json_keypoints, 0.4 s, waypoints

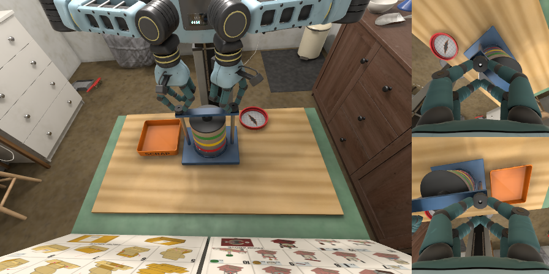R 450 -87 1023, 1 0 -100, -13 -99 0, 19, tips 19 -18 131, 19 18 131, -19 5 127, -19 -6 127. L 457 53 1022, 0 0 -100, 75 -66 0, 19, tips 19 18 131, 19 -18 131, -19 -5 126, -19 6 127. Base. Camera 853 37 1404, -58 -9 -81, -3 100 -9
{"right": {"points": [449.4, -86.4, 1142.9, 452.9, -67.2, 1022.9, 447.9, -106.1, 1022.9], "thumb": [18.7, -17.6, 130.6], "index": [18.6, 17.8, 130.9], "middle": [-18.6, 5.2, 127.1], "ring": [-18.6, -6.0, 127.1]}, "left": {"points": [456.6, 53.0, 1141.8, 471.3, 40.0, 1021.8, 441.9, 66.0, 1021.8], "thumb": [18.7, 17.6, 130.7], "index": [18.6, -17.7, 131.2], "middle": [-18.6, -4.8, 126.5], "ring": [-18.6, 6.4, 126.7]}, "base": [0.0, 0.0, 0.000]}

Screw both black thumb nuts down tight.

{"right": {"points": [459.8, -72.1, 1143.4, 472.0, -67.4, 1023.5, 449.2, -76.5, 1023.3], "thumb": [18.7, -2.8, 124.5], "index": [18.6, -6.3, 120.0], "middle": [-18.6, -6.2, 121.2], "ring": [-18.6, 5.6, 121.2]}, "left": {"points": [452.1, 70.3, 1142.2, 449.2, 58.8, 1022.2, 454.4, 82.5, 1022.2], "thumb": [18.7, 1.4, 124.3], "index": [18.6, 8.4, 119.1], "middle": [-18.6, 5.9, 120.5], "ring": [-18.6, -5.3, 120.6]}, "base": [-0.2, -0.1, 0.000]}
